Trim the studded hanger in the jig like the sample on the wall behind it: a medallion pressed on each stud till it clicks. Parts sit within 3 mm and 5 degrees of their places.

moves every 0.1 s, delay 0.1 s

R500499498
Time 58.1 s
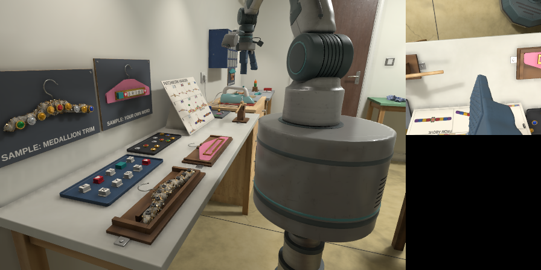C517 R552514558500600499436500424090e568411473

B501497500
B504488500
B509476500
B513464500
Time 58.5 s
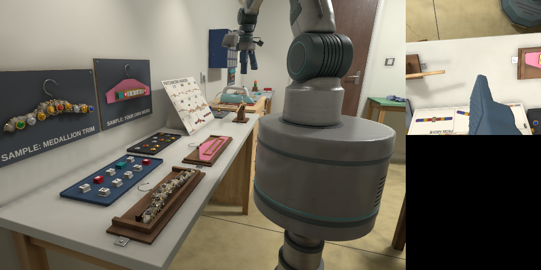C517 R552513560500600500436500424090e569411474

B517454500
B520446500
B523440500
R501498499 B524436500
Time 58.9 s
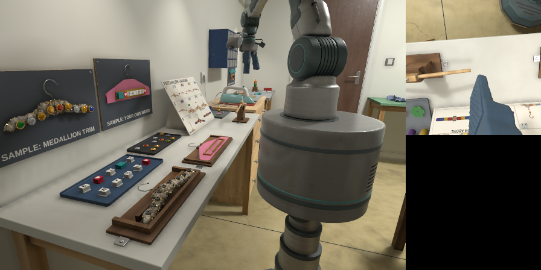C517 R560514580500600499436500424090e575411492

B524435500
B523437500
B522441500
B519447500
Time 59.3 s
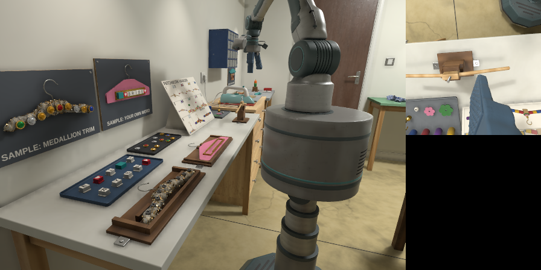C517 R569514606500600499436499424090e584411518

B516456500
B512466500
B508478500
hold
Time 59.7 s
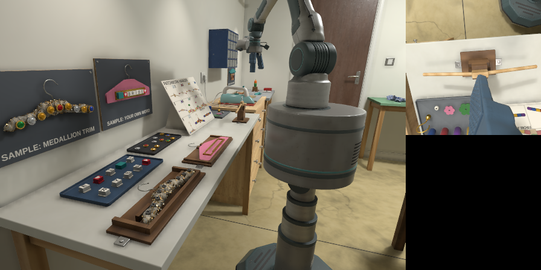C517 R575514623500600499436499424090e591411536

hold
hold
hold
hold
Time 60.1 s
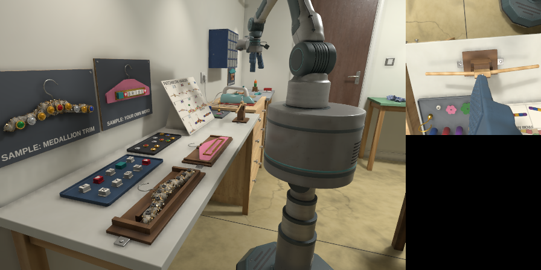C517 R575513623500600499436500423090e592411538

hold
hold
hold
R496500494501499500460
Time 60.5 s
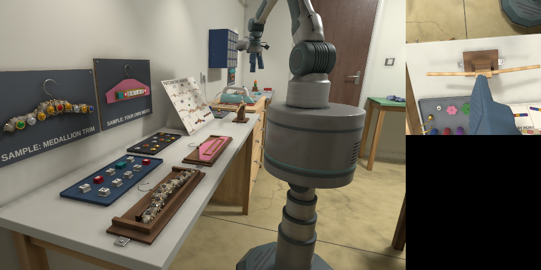C517 R576514624500600499436499424090e592411539

R490503488502497500460
R481506479504495501460
R474509471505493501460
R468511465507492502473
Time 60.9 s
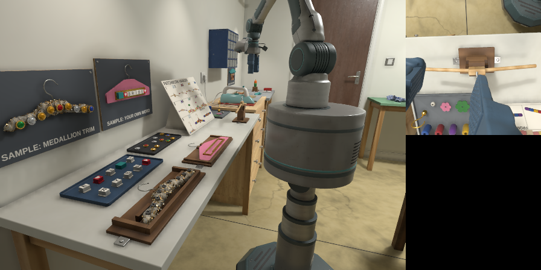C517 R572515620500600502438501421053e591409535

R464513461508490503500
R462514459508489503500
R462515458508488503500
R461515459508488504500
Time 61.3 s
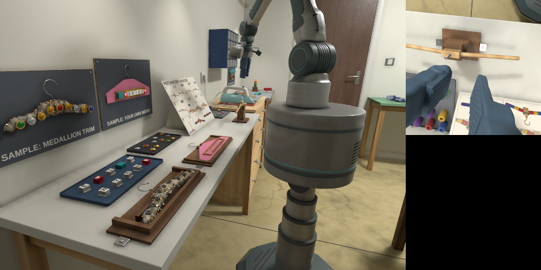C517 R556522603496599514451510413026e588404523

R461515459508487505500
R461515459507487505500
R462515458507487505500
R461515458507486505500
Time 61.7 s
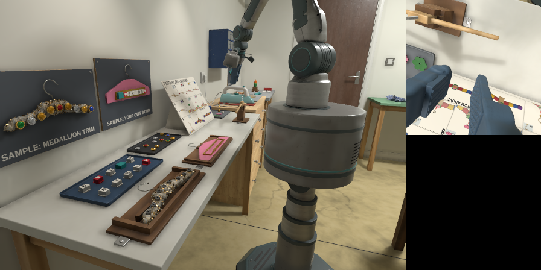C517 R540529587487596523466518407026e585401514

R461516458506486506500
R460516458506486506500
R461516458506485506500
R460516458506485507500
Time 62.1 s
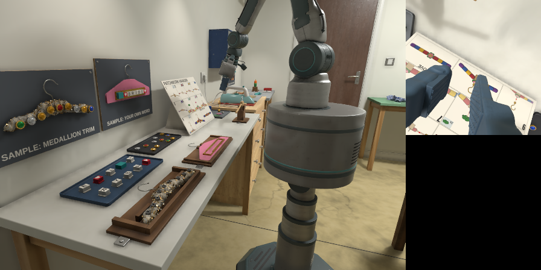C517 R525535570475593529483525405026e581400509

R460517458505486507500
R459518456504486507500
R458518454503486508500
R458518454500486510500
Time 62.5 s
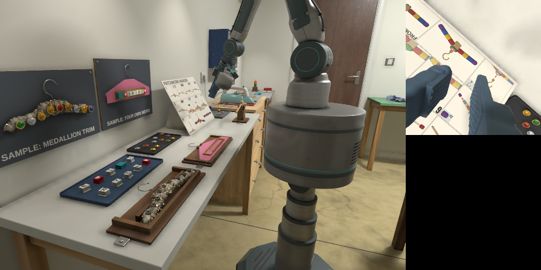C517 R509543554461588529500531405026e573402508

R459519455497487511500
R460519456493487512500
R462519457490488512500
R465519459487489511500
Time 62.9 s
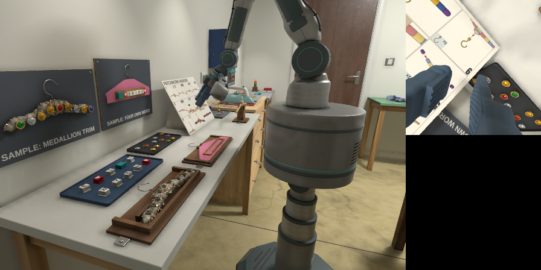C517 R493550537445582517512528405026e560408509

R468518462485490510500
R470517465483491509500
R472517468482492508500
R474519469482492507500
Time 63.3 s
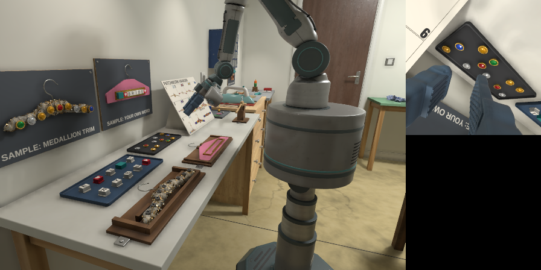C517 R480558521434575493522510403026e547416513

R476520471482492505500
R481520476485493504500
R486519482488495502500
R492515490493497501500
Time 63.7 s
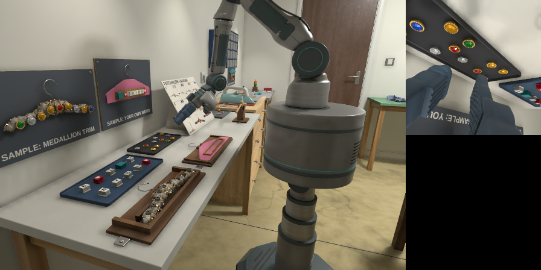C517 R471566510432567471532491406026e535429519

R497509496
R500503500499499501500
hold
hold
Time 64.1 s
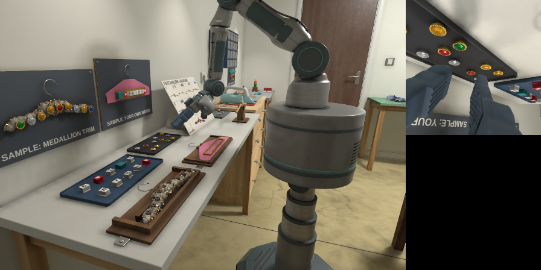C517 R469569508432565466534486407026e530434521

hold
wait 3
R502497500
hold
hold
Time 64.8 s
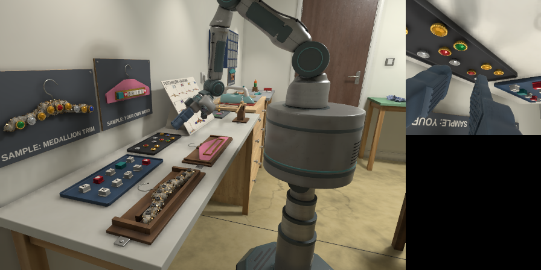C517 R469569508432565466534486407026e531435522

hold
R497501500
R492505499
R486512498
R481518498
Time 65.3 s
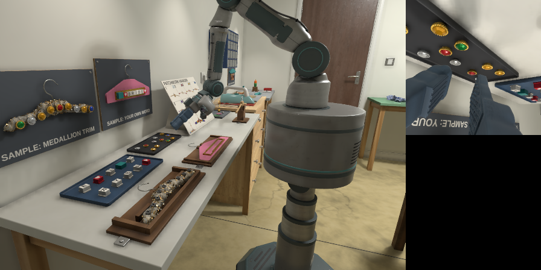C517 R468570508432565466534486407026e530436521

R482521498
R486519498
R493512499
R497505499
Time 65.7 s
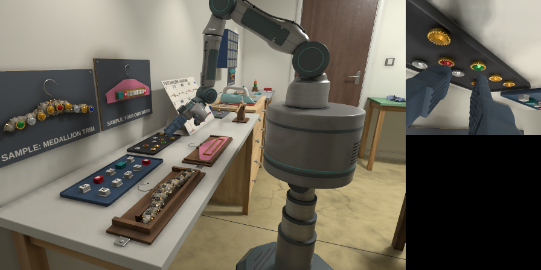C517 R461578507432565466534486407026e523444521

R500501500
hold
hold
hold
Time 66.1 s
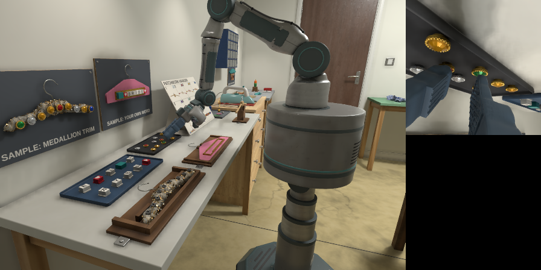C517 R459580507432565466534486407026e522446521

R500497499500502500500
R499496498500505500500
R498496496500508500500
R497497495500510500500
R496497494500513501500
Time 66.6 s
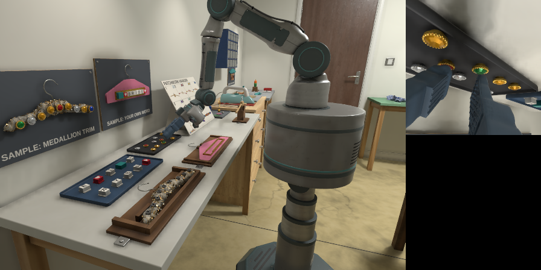C517 R459579506430565470528486405026e522445519

R494498494500515501500
R495499493500516501500
R495499493500516501500
R496499494500514501500
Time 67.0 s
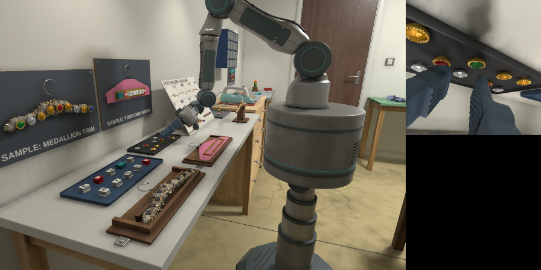C517 R456579504425564484509486401026e519444510

R497500496500510501500
R499500498500506500500
R500500500500503500500
R501499500
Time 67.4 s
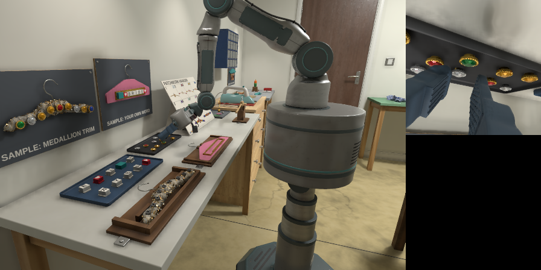C517 R455580502423564496494486401026e517444502

hold
hold
hold
R501501499
R501505499
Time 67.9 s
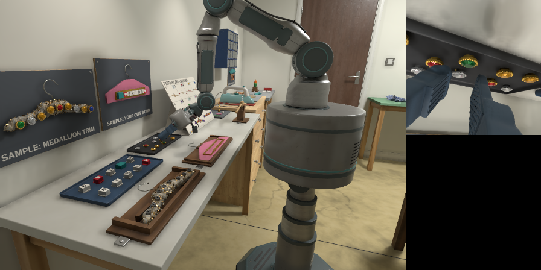C517 R454580502423564496493486401026e517445502

R501507499
R501507500
R501505500
R501503500
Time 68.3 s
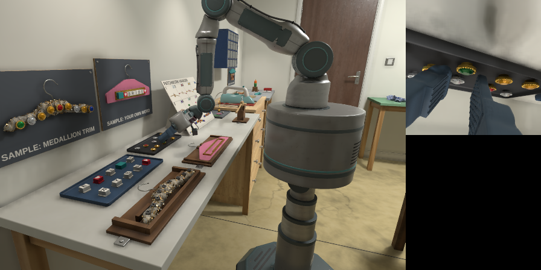C517 R454583502423564496493486401026e515447502

hold
hold
R502498500500501501474
hold
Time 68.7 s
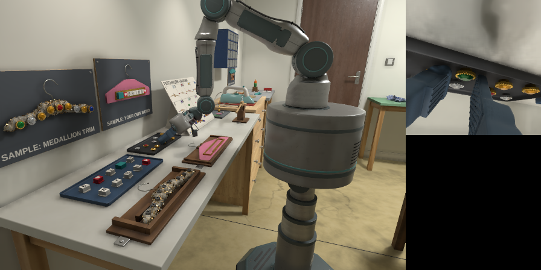C517 R454584502423564496493486401026e514448502

R502499500500500500500
hold
R501497501
R501491500
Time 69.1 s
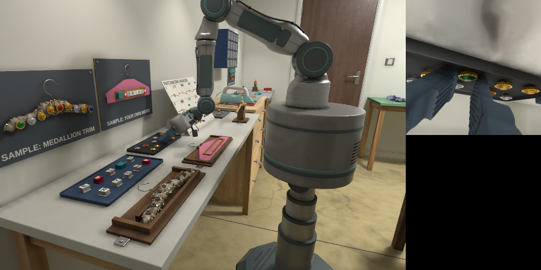C517 R454584502423564497493486401019e514448502

R501483499
R502477491500499500500
R503476480500497500500
R505477464500494500500
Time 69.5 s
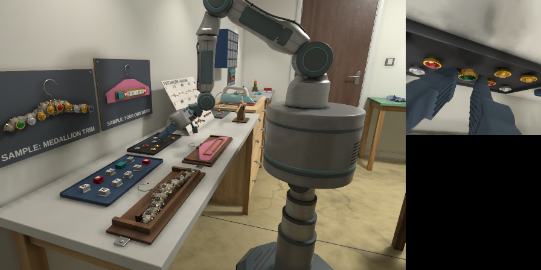C517 R455579501423564496493486401019e517443501

R506480451500492500500
R507483444499491500500
R507486442499490500500
R507488442499490500500
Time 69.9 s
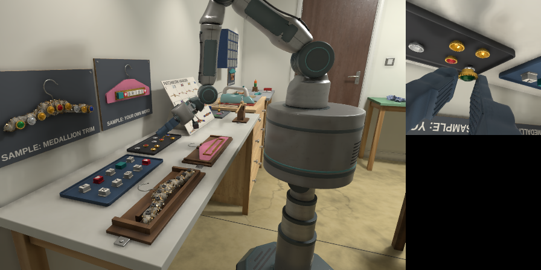C517 R456571483424564489502486401019e521436489

R507490442499490500500
R508491442499490500500
R508492442499490500500
R508492442499490500500
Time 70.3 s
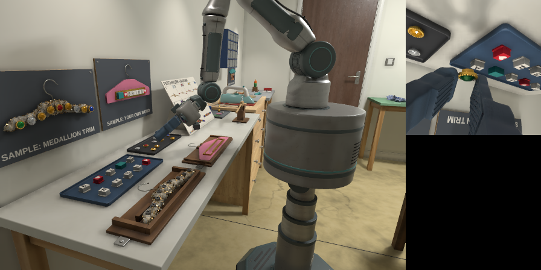C517 R459567459426564479515485402019e524433475

R507493442499490500500
R508494441499490500500
R508495441499490500500
R508496442499490500500
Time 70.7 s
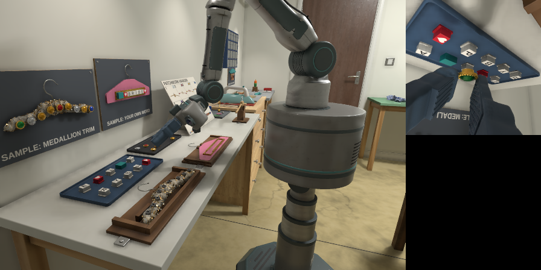C517 R462565436430564469528485405019e528431462

R508496442499490500500
R508497442499490500500
R509497442499491500500
R509498442499491500500
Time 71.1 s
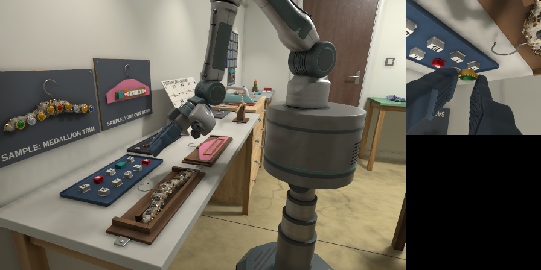C517 R464564412435564459540484410019e532432451

R509498441499490500500
R509500442500490500500
R508501442499490500500
R508503442499490500500
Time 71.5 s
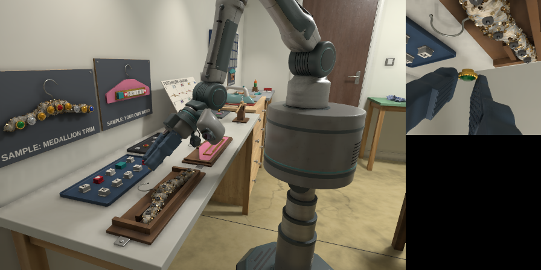C517 R468564388441564451552484416019e536435440

R508505444499490500500
R508508454499492500500
R506509466499494500500
R504508481
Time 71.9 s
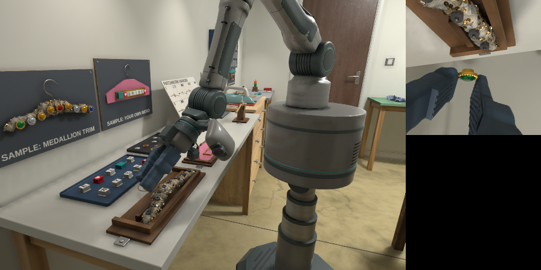C517 R470567366447564444562483423019e537441430

R502505492500498500500
R501502499
hold
R501499500
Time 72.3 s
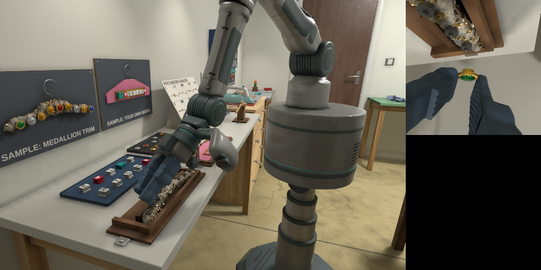C517 R471570361450564442564483425019e537444428

hold
hold
R501502502499500500500
R501505504497500500500
R501507504
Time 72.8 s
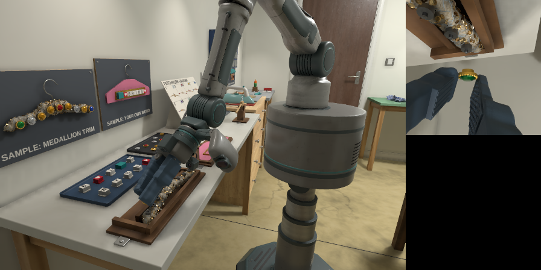C517 R471571361450563441564482426019e537445427

R501505502
R501505501
R501505500
R501505500
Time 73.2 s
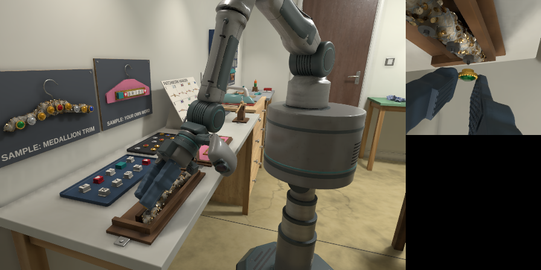C517 R471574362450562440564480426019e535447427

R502505500
R502505500
R502506500
R502509501
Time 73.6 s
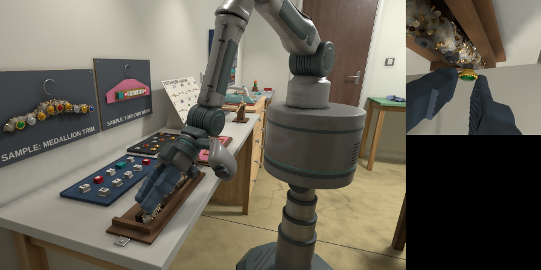C517 R471576362449562440564481426019e534449426

R502513501
hold
hold
R502506500500500499500
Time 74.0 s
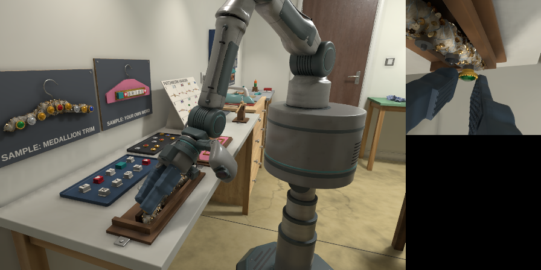C517 R471576362449561440565481426019e533450426

R502500500500500500510
R502498500500500500507
hold
hold
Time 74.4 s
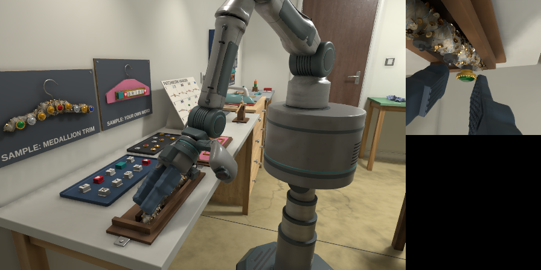C517 R471576361449561440565481426028e534450426

R501496501
R501490500
R501484501
R499480510
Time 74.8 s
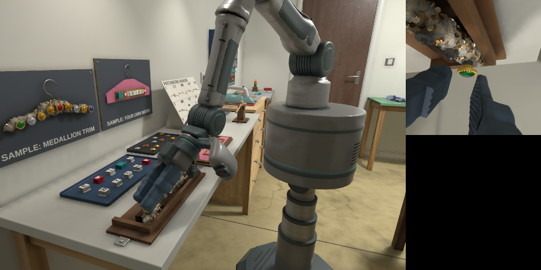C517 R471574362449561440565481426026e534449427

R495481522500501500500
R490486537501502500500
R486489547501502501500
R484493553501502501500
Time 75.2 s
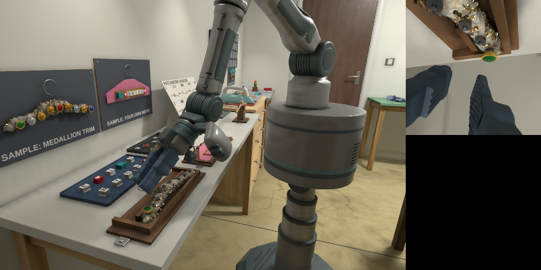C517 R468568372448561441563481425026e534442433

R483495554500502500500
R483497554500502500500
R484497554501503501500
R485499554
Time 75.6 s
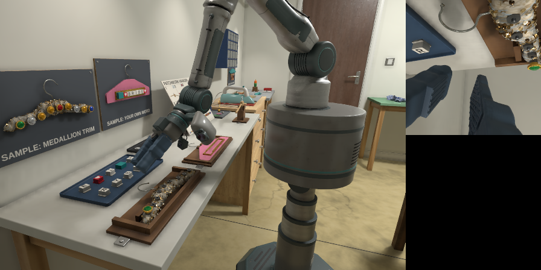C517 R461566394446561442562482423026e528439446

R484499553501502500500
R484500554501502500500
R484501554501503500500
R484502553501503501500
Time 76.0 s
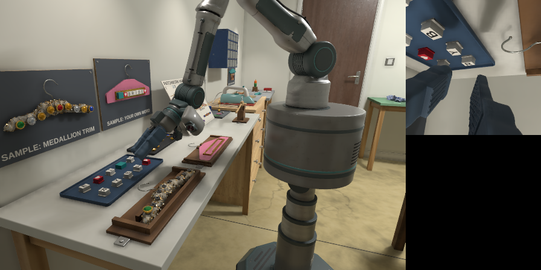C517 R454566416444562444560483421026e523438460

R484502553501503501500
R484503553
R485503554501502500500
R484505554501503500500
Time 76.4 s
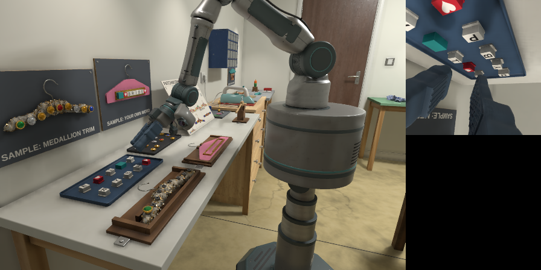C517 R447568437442562446557484420026e519439474

R484505553
R485507553501503500500
R485508553
R485510552501503501500
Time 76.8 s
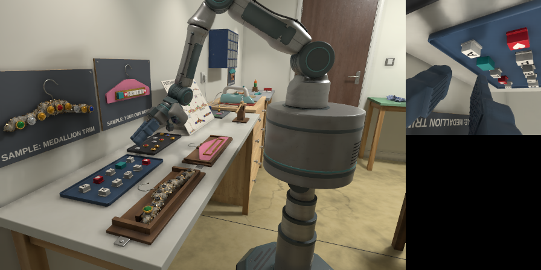C517 R440571459441562449555485418026e516443488

R485512550
R488514541501502501500
R492515530
R497512516
